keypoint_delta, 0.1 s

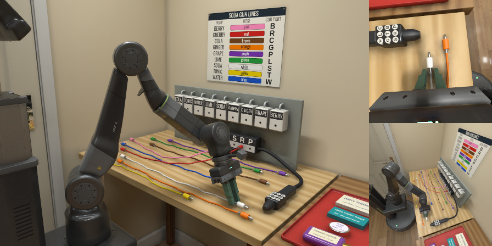R 165 485 908, 27 93 -26, -69 0 -73, 19. Base. Camera 501, 0 24 97, 100 -1 0

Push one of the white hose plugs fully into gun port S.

R500501500488499487513499514 B500500500
